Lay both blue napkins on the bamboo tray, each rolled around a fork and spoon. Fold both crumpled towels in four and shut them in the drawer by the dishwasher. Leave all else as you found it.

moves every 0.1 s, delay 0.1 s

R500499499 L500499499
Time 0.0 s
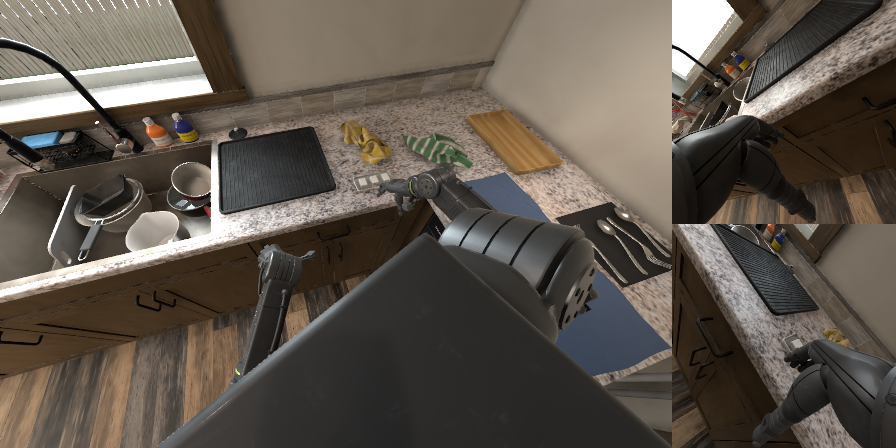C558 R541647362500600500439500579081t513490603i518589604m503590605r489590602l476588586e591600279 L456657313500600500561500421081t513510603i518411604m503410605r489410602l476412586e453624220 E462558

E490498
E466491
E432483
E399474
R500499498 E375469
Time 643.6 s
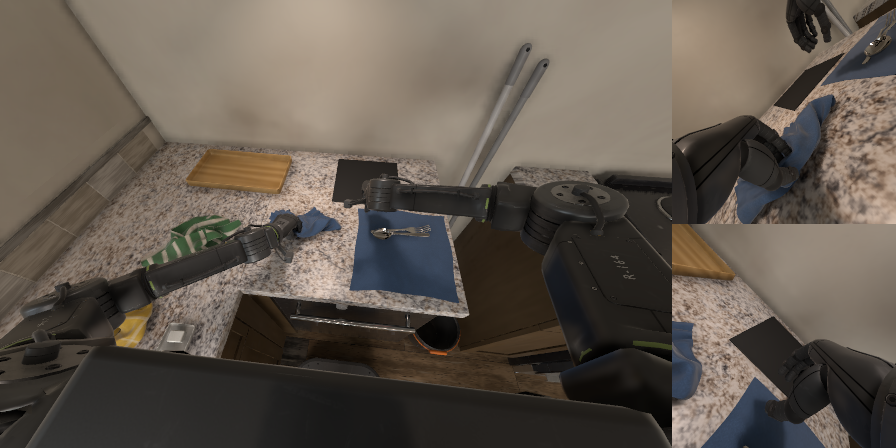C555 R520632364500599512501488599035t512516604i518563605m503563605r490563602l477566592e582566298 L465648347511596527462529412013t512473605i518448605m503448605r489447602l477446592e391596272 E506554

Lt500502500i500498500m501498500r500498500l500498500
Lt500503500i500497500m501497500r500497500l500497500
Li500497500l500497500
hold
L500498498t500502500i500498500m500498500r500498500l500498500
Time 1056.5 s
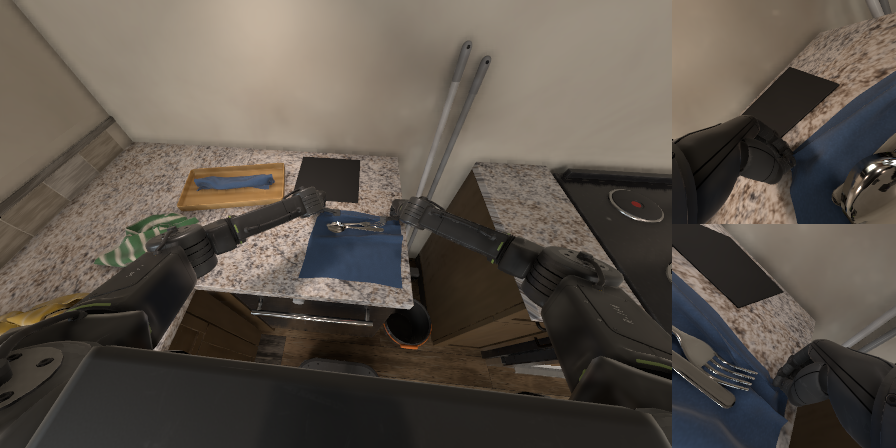C555 R546654365500600507505493600000t512546599i518543603m503548604r489543602l477545591e591588283 L484654374501600508489508401000t517460602i518450606m504458602r490457602l477456592e424595300 E506554

hold
Rt505518488
Rl500499500
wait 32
R501500499500500500500 L500498500
R501497500501500500500 L500496500501500500500
R501493502502500499500 L500492500
R501489503503500499500 L499490500502500499500
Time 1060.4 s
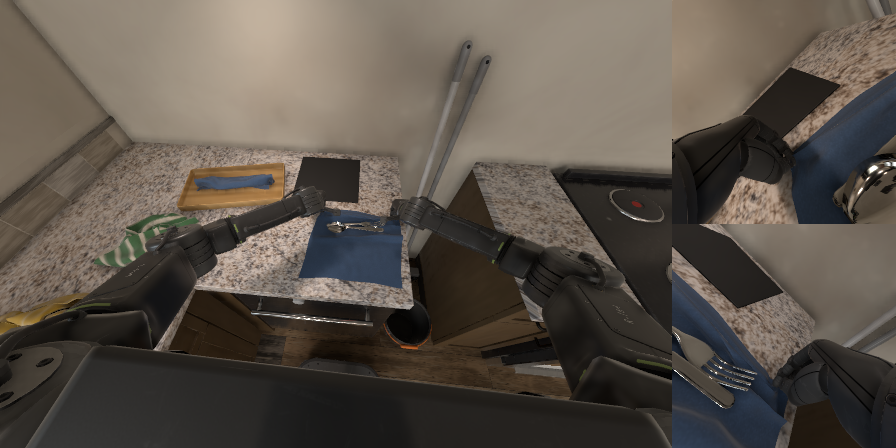C555 R546654365500600507505493600000t512547599i518543603m503548604r489542602l477544591e591588283 L484653374501600509490509401000t517460602i518450606m504458602r490457602l477456592e424595300 E506554

R500486502503500500500 L499488499502500499500
R500487502503500500500 L499490499502500499500
R500490501 L500491499502500500500
R500493501502500500500 L500494500
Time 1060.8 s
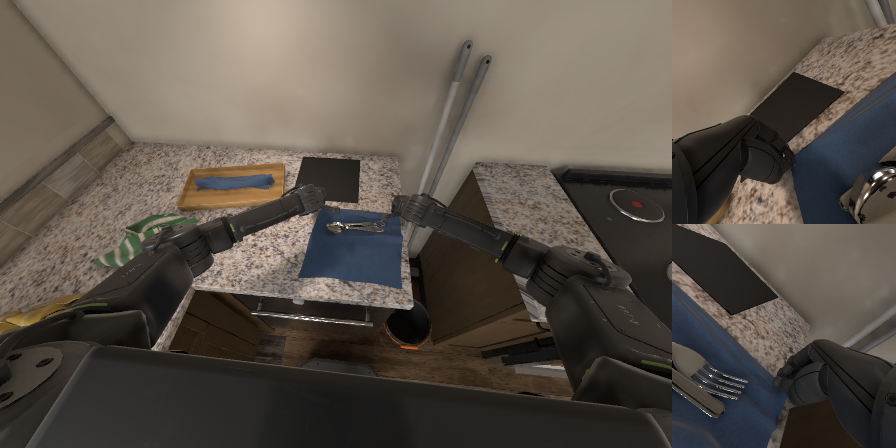C555 R547650366501599510505490599000t512547599i518542603m503548604r489542602l477544591e592587282 L484650374502599511490511401000t517460602i518450606m504458602r490457602l477456592e422594299 E506554

hold
R500497500 L499498499
hold
hold
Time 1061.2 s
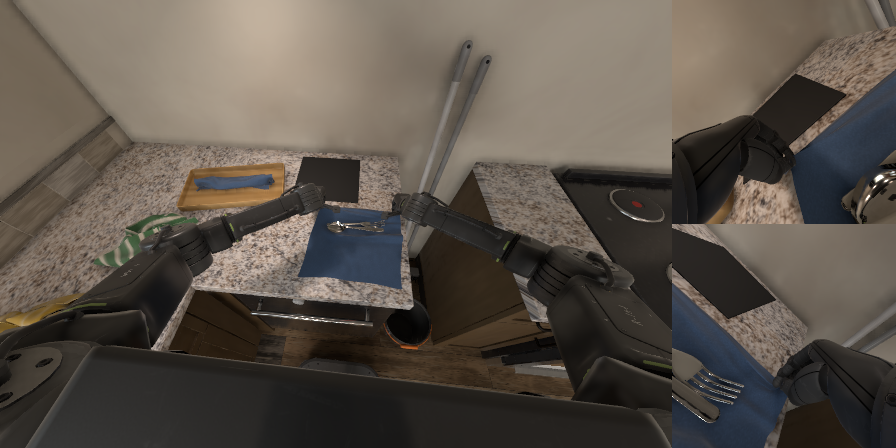C555 R547649367500599512505488599000t512547599i518542603m503548604r489542602l477544591e592587282 L484649375501599511490512401000t517460602i518450606m504458602r490457602l477456592e422594299 E506554

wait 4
R500500500 L500499500
R500500503
R500500506 L500500501
R500500509 L501500502
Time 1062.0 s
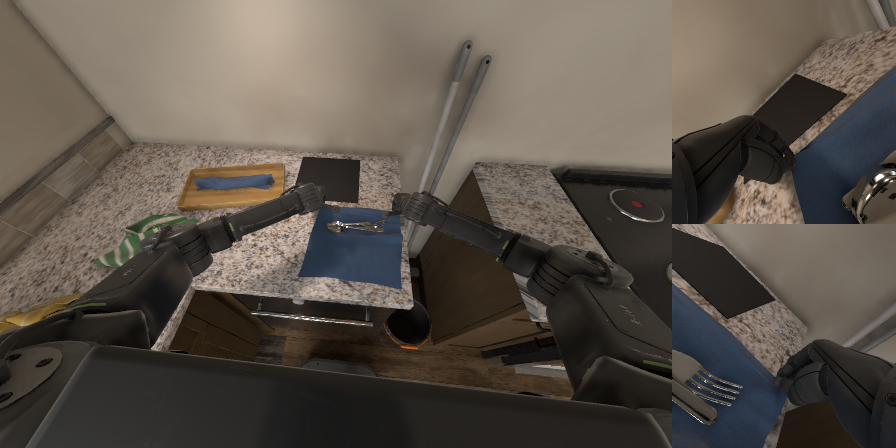C555 R547649368501599512505488599000t512547599i518542603m503548604r489542602l477544591e592587282 L484649375501599511490512401000t517460602i518450606m504458602r490457602l477456592e422594300 E506554

R501500510 L501500503501500500500
R501500510 L500500503
R502500509 L500500502
R501500508501501499500 L500500502
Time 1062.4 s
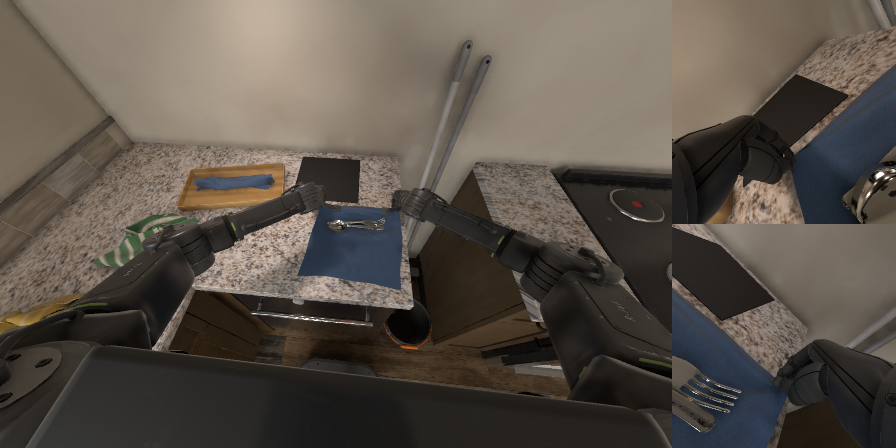C555 R547649371500599511505489599000t512547599i518542603m503548604r489542602l477544591e590587284 L484649376501599512490512401000t517460602i518450606m504458602r490457602l477456592e423594300 E506554

R500500507
R500500505 L500499501
hold
hold
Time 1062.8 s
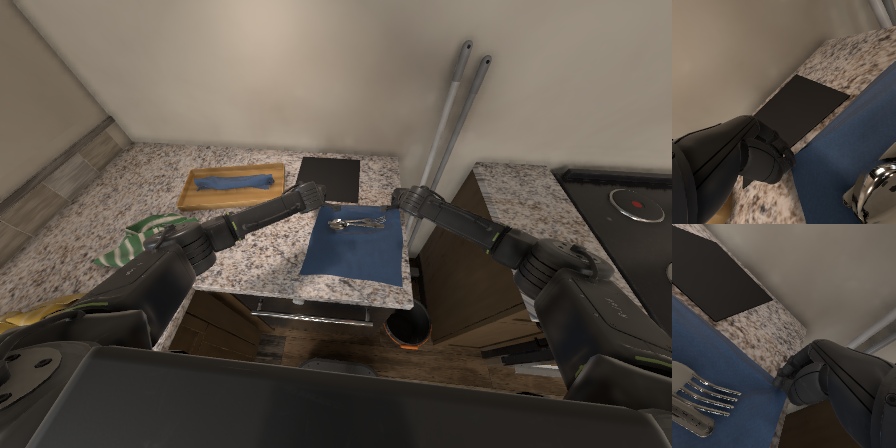C555 R547649374501599512506488599000t512547599i518542603m504548605r489542602l477544591e588587286 L484649377501599512490512401000t517460602i518450606m504458602r490457602l477456592e423594300 E506554

R500499499
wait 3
R500497497501500500500 L500498497501500500500
R500494496502499500500 L499495496502500500500
R500491493504499501500 L499492493504500499500
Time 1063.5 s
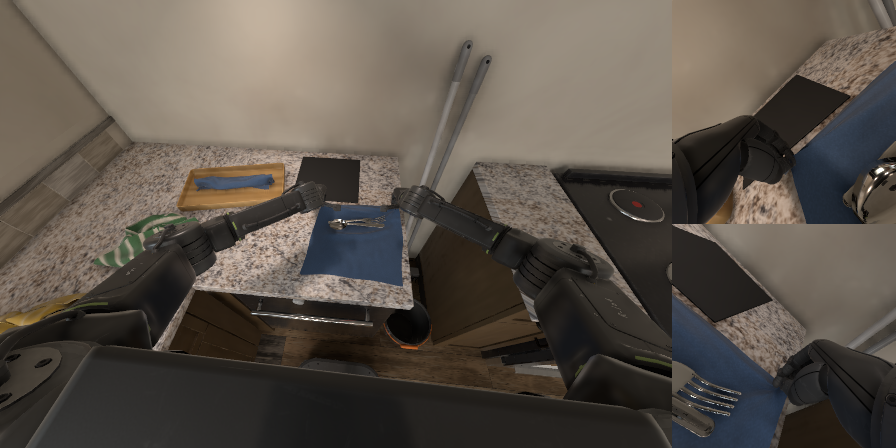C555 R547649374501599513506487599000t512547599i518542603m504548605r489542602l477544591e588587286 L484649377501599513490513401000t517460602i518450606m504458602r490457602l477456592e423594300 E506554

R499489490505499501500 L499490491505500499500
R499489488506500500500 L498490490506500499500m500503499
R499490487506500500500 L499491489506500499500
R499492486505500500500e510500492 L498493488505500499500t501475484r500501500
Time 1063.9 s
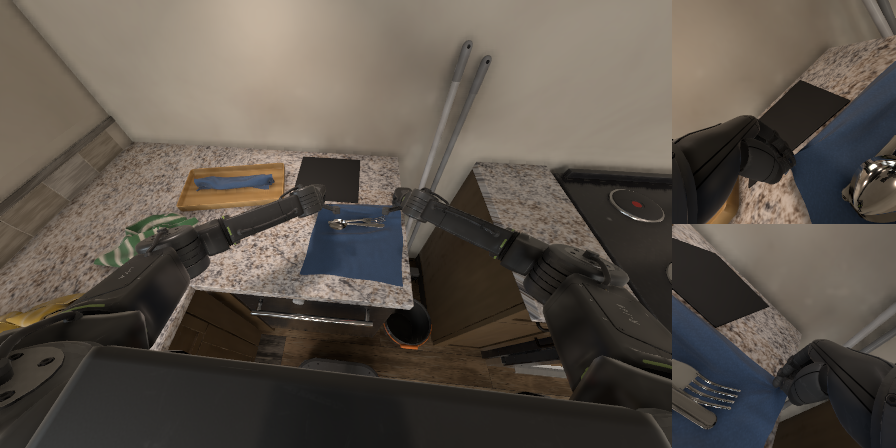C555 R547646371501598518505482598000t512547599i518542603m504548605r489542602l477544591e591587283 L484646375502598518490518402000t517460602i518450606m504458602r490457602l477456592e420595298 E506554

R498494485505500500500 L498494487505500499500i498523490
R498495484505500500500 L498495487505500500500
R498496483505500500500 L498496486505500500500
R498496483505500500500 L499497485505500500500t500475484m500503499l500501500e492502494
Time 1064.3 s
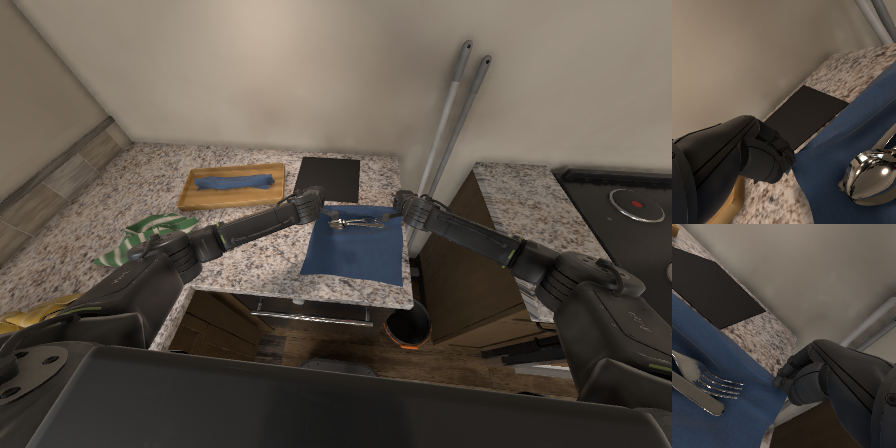C555 R547644367501597524505476597000t512547599i518542603m504548605r489542602l477544591e595587280 L483644371503597524490524404000t518460601i519450606m504459602r490458602l477456592e417596296 E506554

R498497483505500500500 L499497484505500499500
R498499483504500500500 L498498485504500499500i497524489
R498499483504500500500 L498499485504500499500r500501500
R498500483504500500500m500491495 L498500486504500500500i497525489
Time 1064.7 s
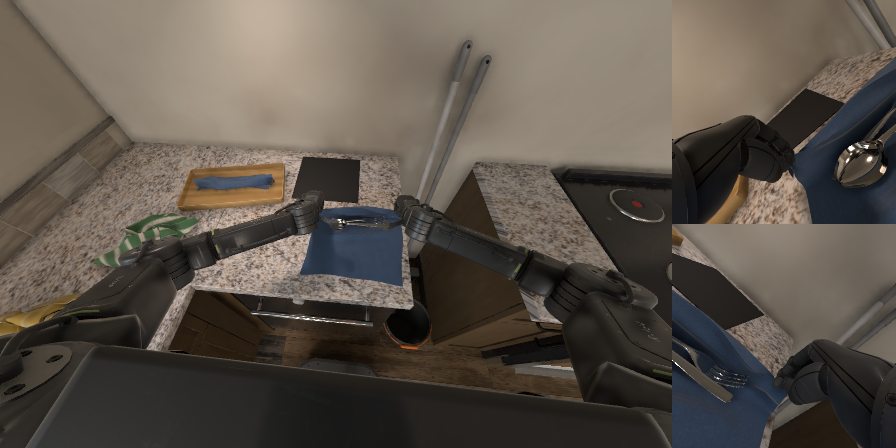C555 R546643362501596529505470595000t511549597i518541603m504547605r489542602l477544591e598589276 L483643366503596529490530405000t517458601i518448607m504461601r490458602l477457592e414597293 E506554

R498500483504500500500t505515490 L498500485504500500500
R498500484504500500500t501486507i500504503m500499501r500498500l500498500 L498500485504500500500
R498500488t501489507i500502503m500496501r500496500l500496500 L499499489l500501500
Rt501488507i500500502r501500500l501500500
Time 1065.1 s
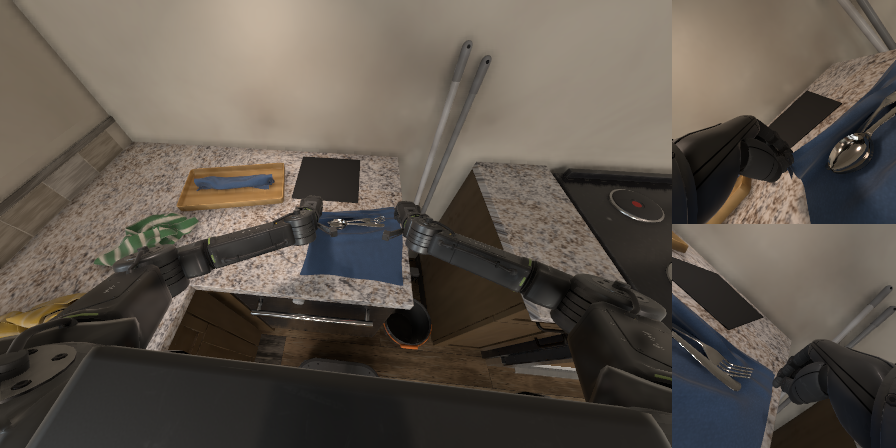C555 R546643357501594534505466594000t511547599i518543605m503546605r489542602l476543591e600591272 L482643362504594534490534406000t516457600i518449607m504461601r490459602l477457592e412598290 E506554

Rt502498501i499496498m501497498r500501500l501501500
R500499499t503509495i498489495m501494496
Rt502500500i499494499m501496498l500501500
Rt501494502i500498500m501496499
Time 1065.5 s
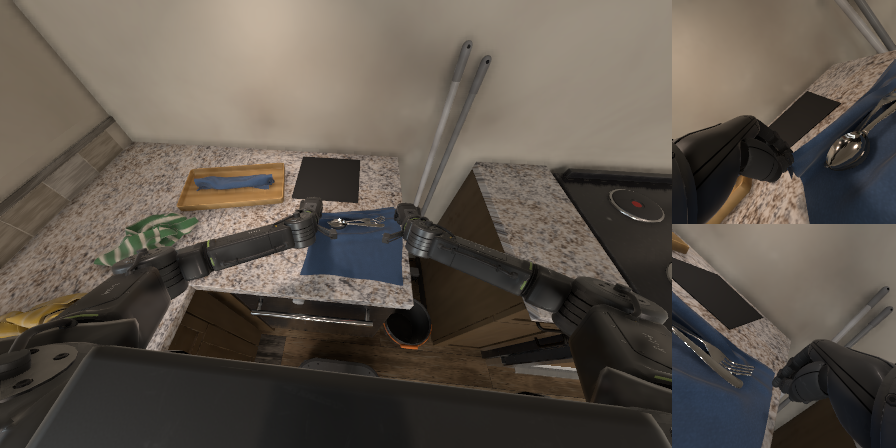C555 R546643356501594534505466594000t511547600i518543605m502545606r489542602l477543592e600591271 L482644361504594534490534407000t516457600i518449607m504461601r490459602l477458592e411599290 E506554

R500499499500499500500i501498500m501497499
R500500502498496500500t500492502i501500501m501499499r500502500l500502500
R500500505497492500500t499488502i501504501m500501499r500504500l500504500
R501500509495487499500t499483502i501509502m500506500r500507500l500506500
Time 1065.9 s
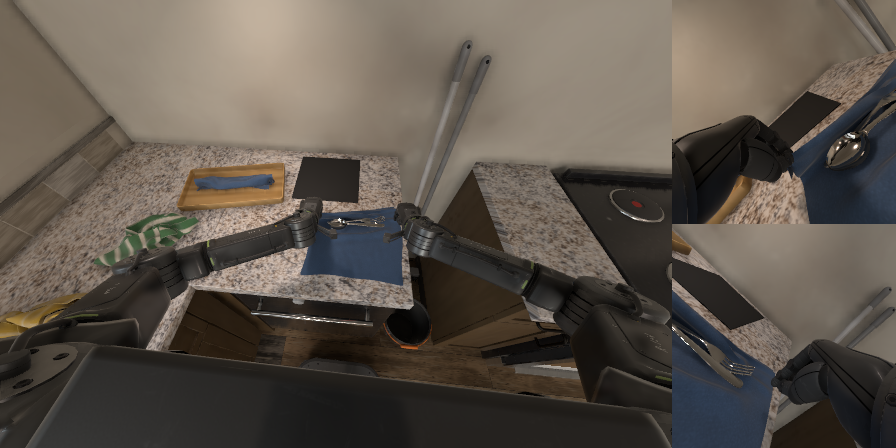C555 R546643356501594533503467594000t512544601i520543606m503544606r489543602l477544591e600591271 L482643361504594534490534407000t516457600i518449607m504461601r490459602l477458592e411599290 E506554

R501500510493483499500t499487502i501506501m500503500r500504500l500504500
R502499512492480499500t499486502i501506501m500507500r500507500l500507500
R501499512492479499500t500494500i500505500m500503499r500504500l500504500
R501499512493479498500t501493501i500506500m500506500r500506500l500507500
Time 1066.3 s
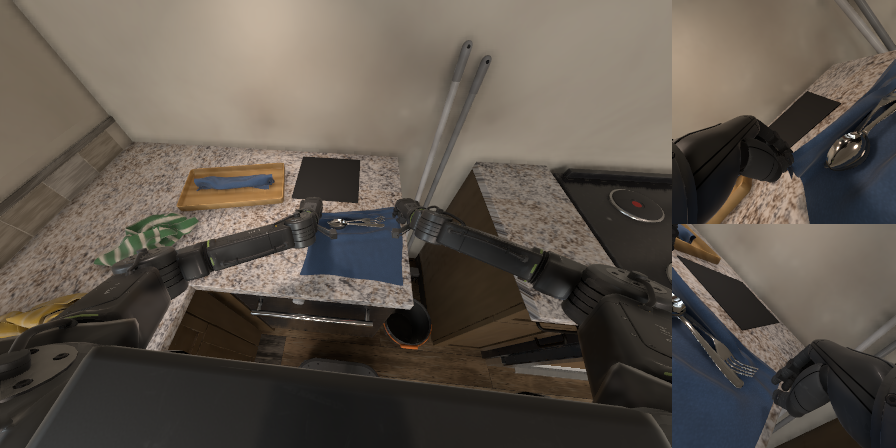C555 R546644360496597525484474595007t510529603i520547607m503549605r489550602l477551591e602586274 L482643361504594534490534407000t516457600i518449607m504461601r490459602l477458592e411599290 E506554

R501500511493479498500t501497501i500506500m500503500r500503500l500503500
R501500511493479498500t501495501i499509500m500505500r500505500l500505500
R500501510494479498500t501499501i499508500m500502500r500502500l500502500e488460531
R500501510494481498500t501496500i499509499m500505500r500505500l500505500e482458534
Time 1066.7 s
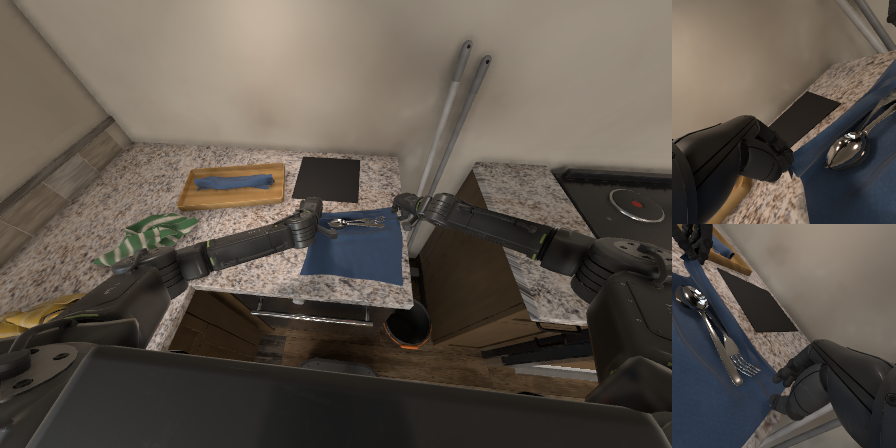C555 R546645363493599516460483590017t512523604i519550608m503554605r489555602l477557591e601577280 L482643361503594534490534407000t516457600i518449607m504461601r490459602l477458592e411599290 E506554

R501500509495483497500t501502501i499504498m500499500r500499500l500498500e480462530
R503501511496483497500t501497500i500506497m500503500r500503500l500503500e480481522
R502502511496482496500t500501500i500501498m500499500r500499500l500499500e482505513
R500505510496480496500t500495500i500506499m500506500r500506500l500506500e482524507
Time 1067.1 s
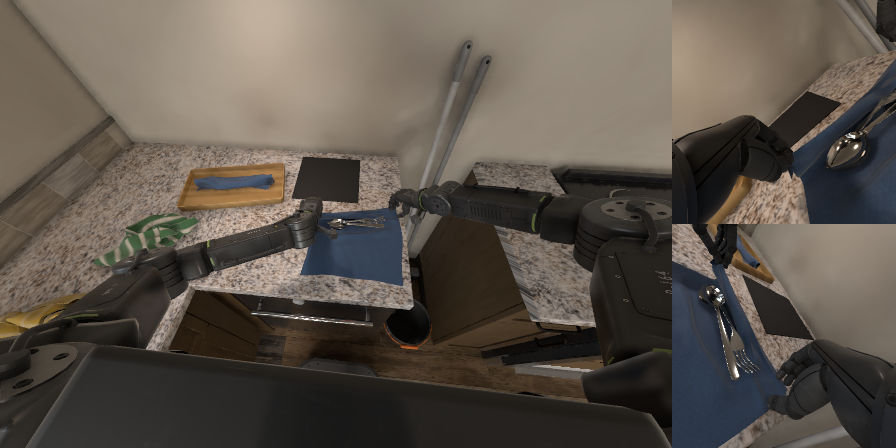C555 R547646367494599509442489581022t513522604i518557605m503557605r489557602l477558592e596565289 L482644361504594534490534407000t516457600i518449607m504461601r490459602l477458592e411599289 E506554

R497507508496479497500t500498500i500501500m500502500r500502500l500502500e480531504
R498509506496479497500t500493500i500507500m500507500r500507500l500507500e476527506
R498509505497481497500t500498500i500501500m500501500r500501500l500501500
R498507504498484497500t500495500i500505500m500505500r500505500l500505500
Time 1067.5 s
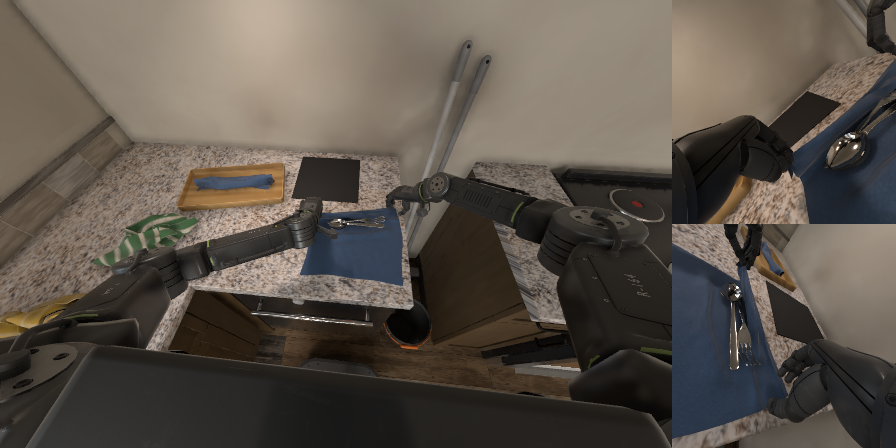C555 R546648370497600503424496565031t512518604i518561605m503562605r489562602l477564592e590572291 L482643361504594534490534407000t516457600i518449607m504461601r490459602l477458592e411599289 E506554

R498505503498488497500
R499503501499493498500
hold
hold
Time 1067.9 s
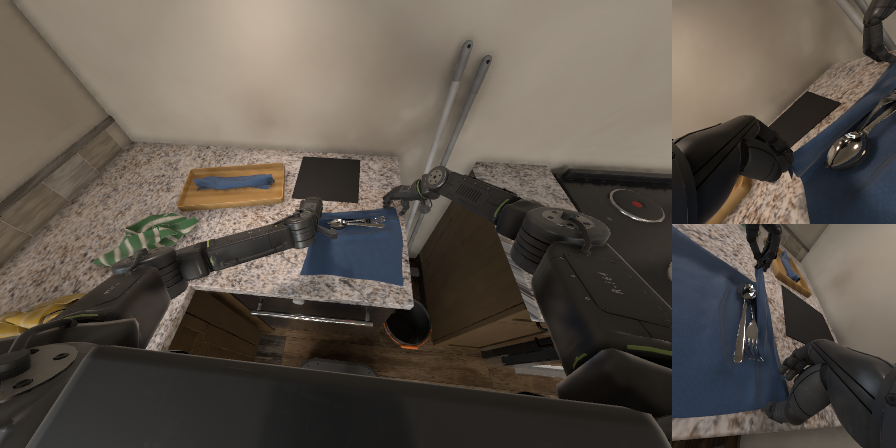C555 R546650371499600500416499555038t512514604i518565605m503565605r489565602l477567592e583576294 L482643361504594534490534407000t516457600i518449607m504461601r490459602l477458592e411599289 E506554

hold
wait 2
R500505498
R500510498500499499500
R500510497
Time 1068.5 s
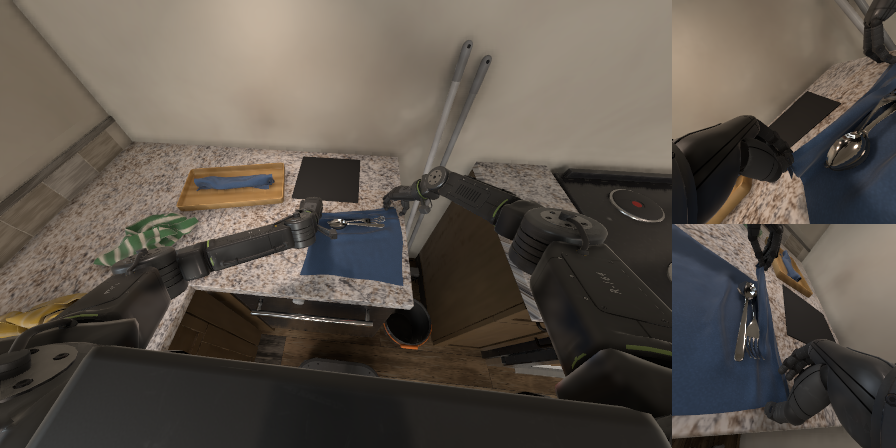C555 R547651371500600500416499555038t512514604i518565605m503565605r489566602l477567592e582577294 L482643361504594534490534407000t516457600i518449607m504461601r490459602l477458592e411599289 E506554

R500505498
hold
hold
hold
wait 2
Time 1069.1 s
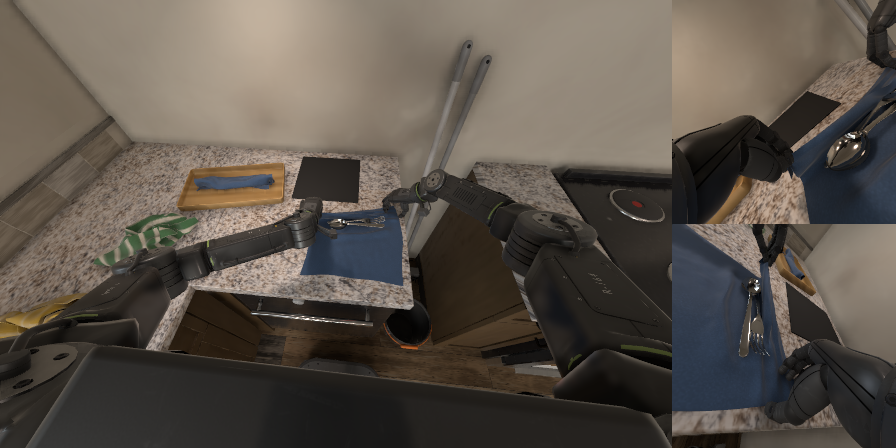C555 R547653371500600500416500554038t512514604i518565605m503565605r489566602l477567592e581579294 L482643361504594534490534407000t516457600i518449607m504461601r490459602l477458592e411599289 E506554

R500500498
R500501498
R500502498
R499502498
R499502498
hold
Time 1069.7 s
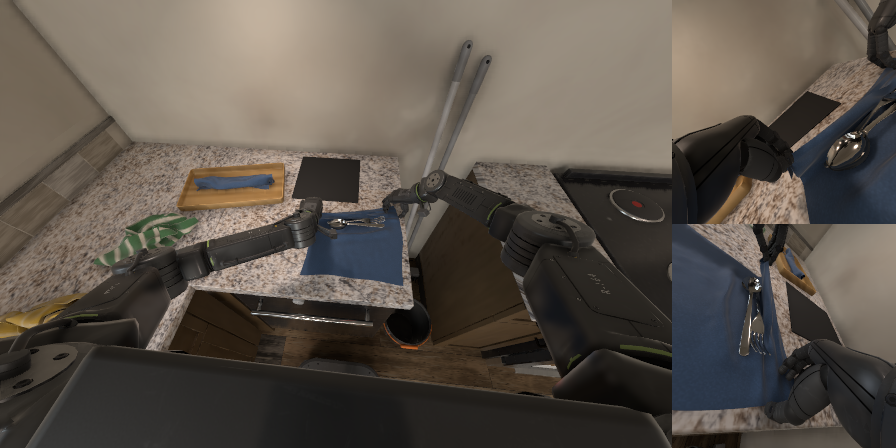C555 R547654371500600500416500554038t512514604i518565605m503565605r489566602l477567592e580579294 L482643361504594534490534407000t516457600i518449607m504461601r490459602l477458592e411599290 E506554

hold
Rm501500501
R500501498
hold
Ri500501501
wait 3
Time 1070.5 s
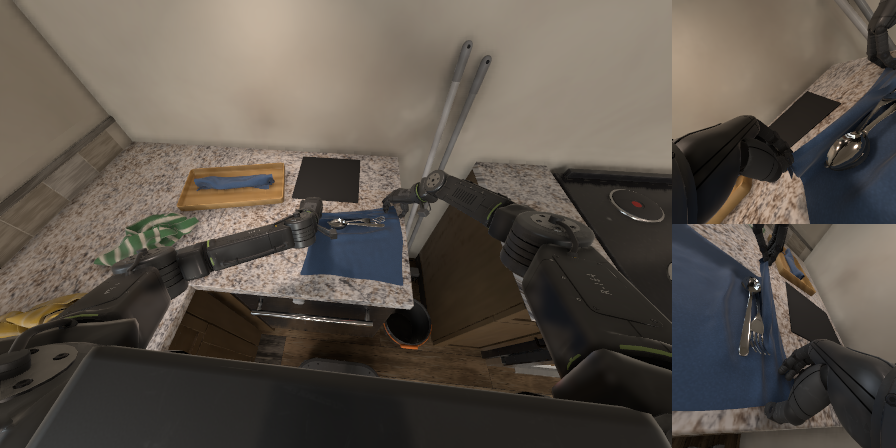C555 R547654372500600501416500554038t512514604i518565606m504565605r489566602l477567592e580579295 L482643361504594534490535407000t516457600i518449607m504461601r490459602l477458592e411599290 E506554

R499502498500500500500i500501500m500501500
R499501498t500502500i500497499m500499500r500495500l500495500
Rt501507499i500495499m500498499r500493500l500493500
R499501499t501515498i500491499m500496499
R498501499t502524493i500487497m500493498r500496500
Rt503530488i499482495m500490498r500497500l500497500
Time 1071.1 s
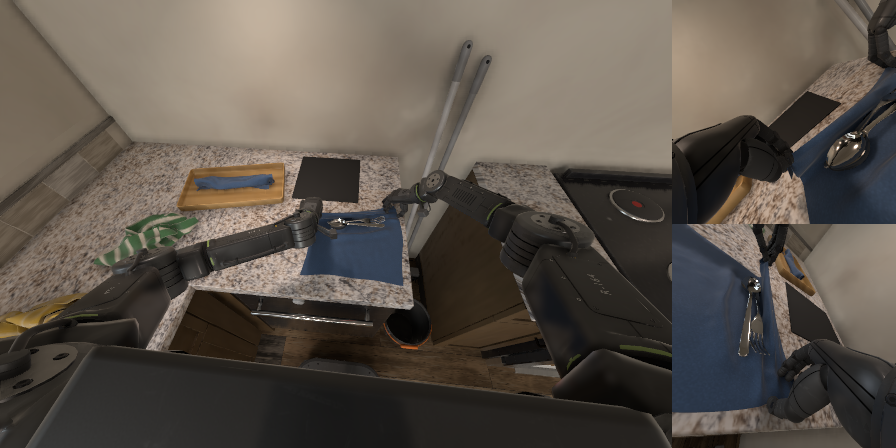C555 R546654372500600501416499554025t513523603i518559605m504562604r489559602l477561592e580579294 L482643361504594534490534407000t516457600i518449607m504461601r490459602l477458592e411599290 E506554

R498501499t502519493i499487497r500495500l500496500
Rt500505500i500494499m500495500r500494500l500494500
R498500499500500501500t500497503i500497500r500494500l500494500
Rt500495503i500498500m500499501r500497500l500496500
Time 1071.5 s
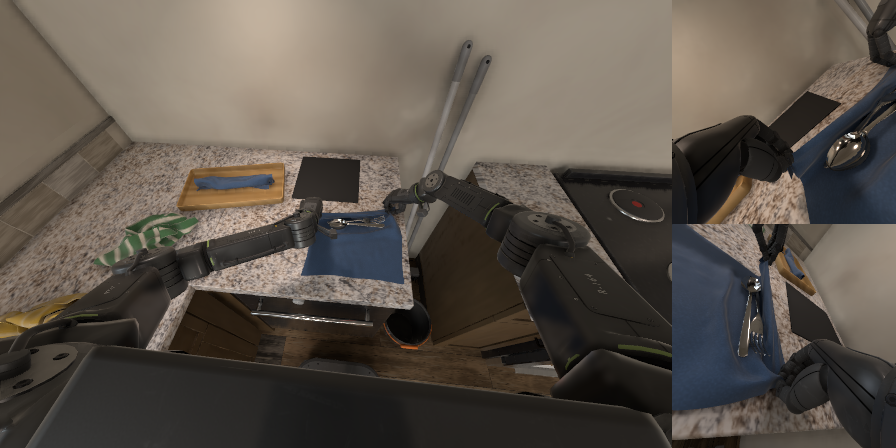C555 R546654372500600501416499554000t514540598i517550603m504553603r489554602l477556592e579579295 L482643361504594534490534407000t516457600i518449607m504461601r490459602l477458592e411599290 E506554

R498501499t499490504i500502501m500502501r500501500l500501500
R498501499t499487504i500506502m500503502r500504500l500504500
R498501499501500500500t499487504i500507502r500505500l500505500
R498501499r500502500l500502500
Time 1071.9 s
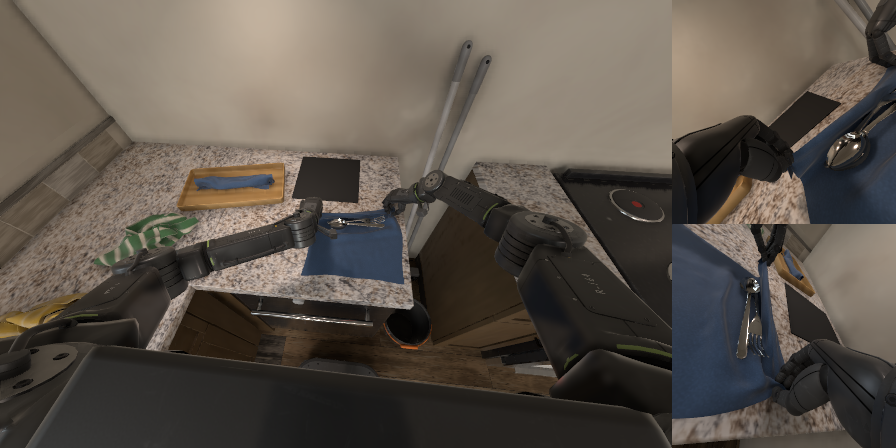C555 R545654372499600501416499554009t513530602i517551604m504553604r489554602l477556592e579580295 L482643361504594534490534407000t516457600i518449607m504461601r490459602l477458592e411599290 E506554

Rt499492502i501505501m499501501
R499502499500500501500t500499500i500501500r500495500l500496500
Rt501509498i500495499m500498499r500494500l500495500
R499502499t502520493i499489497m500495498
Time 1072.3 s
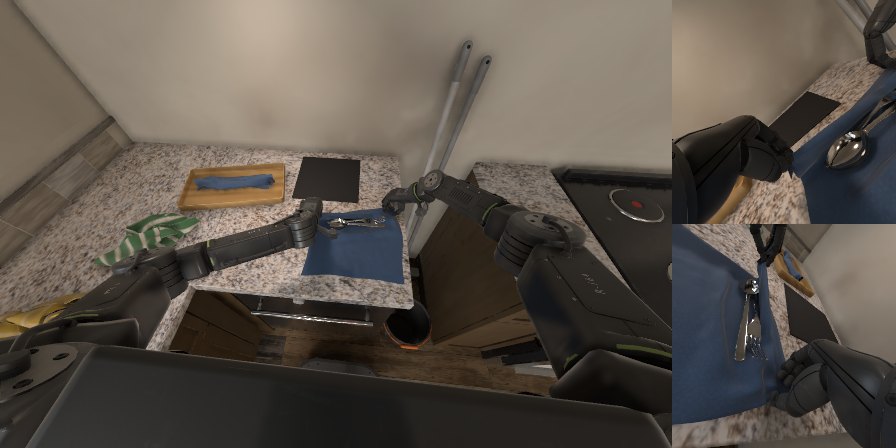C555 R545654373498600501416498554015t513527603i518555605m503554605r489553602l477555592e579580295 L482643361504594534490534407000t516457600i518449607m504461601r490459602l477458592e411599290 E506554

R499501499501500501500t504529486i499484494m501492497
R499500499501500501500t504525486i500486494m500492497l500498500
R499500499502500502500t503521488i500487495r500499500l500498500
Ri500486495
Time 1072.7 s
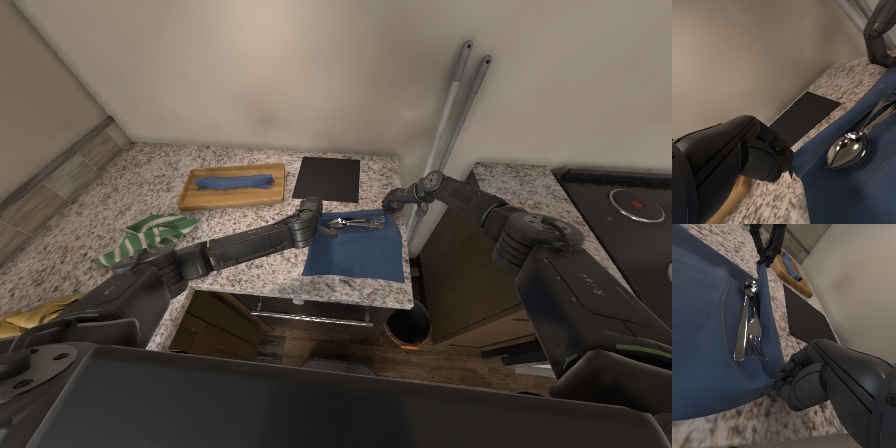C555 R544654373497600502416496554000t514540600i518549603m503549603r489550602l476552592e578580295 L482643361504594534490534407000t516457600i518449607m504461601r490459602l477458592e411599290 E506554

R498500499501500502500i499485494m501495498r500498500l500498500
R498501499t503520488i499484494m501495499r500497500l500498500
R498501499501500501500i498483494m501494499l500498500
R498501499m500494498l501498500
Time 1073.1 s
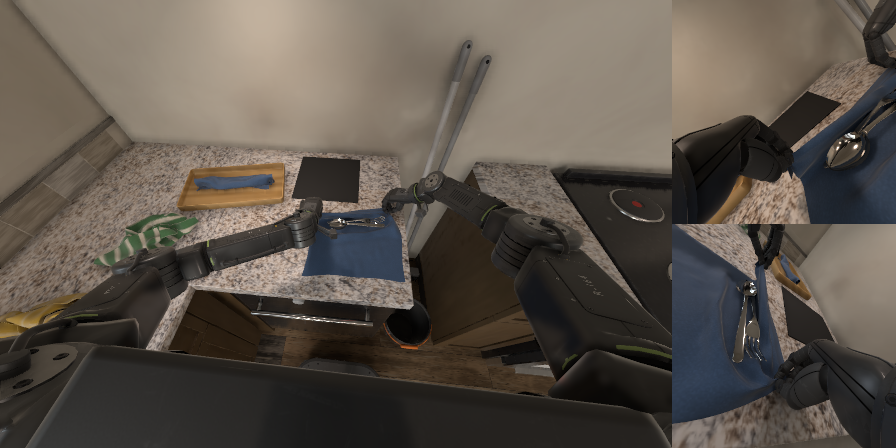C555 R544654373495600503416494554000t514542600i519550604m504547603r489547602l476549592e578581295 L482643361504594534490534407000t516457600i518449607m504461601r490459602l477458592e411599290 E506554

R498501499t503521487i498483493m500494498r500498500l501498500
Ri499482492m500494497l500498500
hold
Rt502521487i494484493m501494497r500499500l500498500
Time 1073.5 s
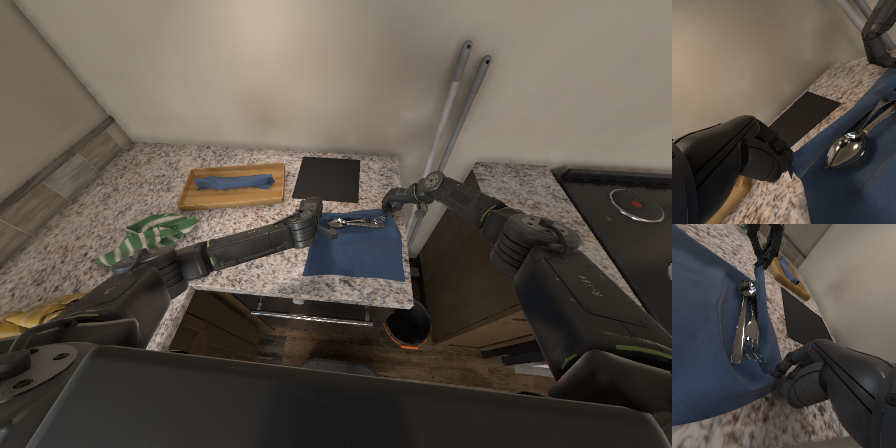C555 R544654374495600504416493554000t515543600i523547604m503546603r489545602l477547592e578581295 L482643361504594534490534407000t516457600i518449607m504461601r490459602l477458592e411599290 E506554

R499501498500500500500r500499500
Ri493486494
Rm500493497r500499500
Rt502521486i493485493
Ri494484493
